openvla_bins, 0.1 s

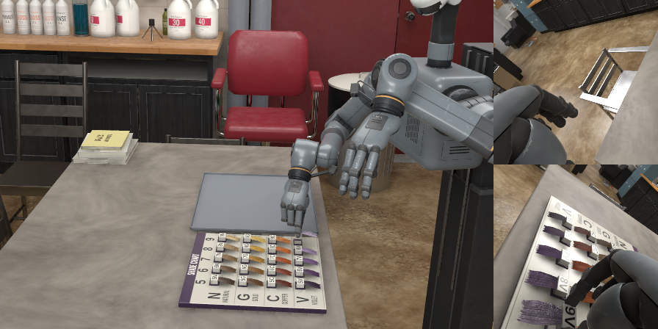R 141 181 1896, -2 95 31, -35 28 -89, 10, tips 16 29 123, 25 65 125, 6 45 64, -14 43 56. L 225 31 1333, -2 94 34, 54 -28 80, 96, tips 17 13 122, 29 -106 123, 6 -107 125, -18 -107 121. Base. Camera 1633, 2 -94 -34

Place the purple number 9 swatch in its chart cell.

128 132 130 128 129 128 0 128 128 128 128 128 128 128 128 128 128 128 128 128 128 128 128 128 128 255 128 128 128 128 128 128 128 128 128 128 128 128 128 128 128
